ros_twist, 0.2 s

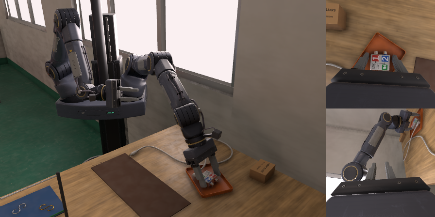R 433 223 212, 29 96 4, 22 -3 -97, 26. L 717 487 23, 32 34 -89, 73 -69 0, 69. Camera 1494 346 632, -91 -1 -41, -1 100 -2

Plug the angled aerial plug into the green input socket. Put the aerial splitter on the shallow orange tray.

right_twist: {linear: {x: 0.000, y: 0.000, z: 0.000}, angular: {x: 0.00, y: 0.00, z: 0.00}}
right_gripper: {position: 0.026}
left_twist: {linear: {x: -0.014, y: -0.017, z: 0.066}, angular: {x: 0.00, y: 0.00, z: 0.00}}
left_gripper: {position: 0.069}
